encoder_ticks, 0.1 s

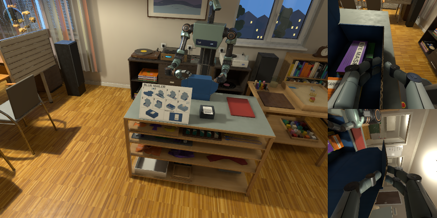R joints 21 4 65 94 -86 -93, 551 -40 1031, 10 100 -1, 1 1 100, 8, tips 0 -11 145, 12 16 148, -12 11 146. L joints -10 3 95 59 -77 3, 399 63 861, 18 -81 -56, -98 -21 0, 6, tips 0 12 144, 12 -11 146, -12 -11 146. Torso joints 821. Base. Camera 2255 356 1754, -79 -30 -54, -38 93 3
2290,2095,2789,3114,1068,992,8,0,-11,145,12,16,148,-12,11,146,1935,2079,3129,2717,1174,2083,6,0,12,144,12,-11,146,-12,-11,146,821,0,0,2048

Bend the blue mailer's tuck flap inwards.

2289,2096,2837,3070,1064,1178,29,0,-22,145,12,25,146,-12,25,146,1935,2080,3134,2717,1171,2087,23,0,20,145,12,-20,146,-12,-20,146,821,0,0,2048
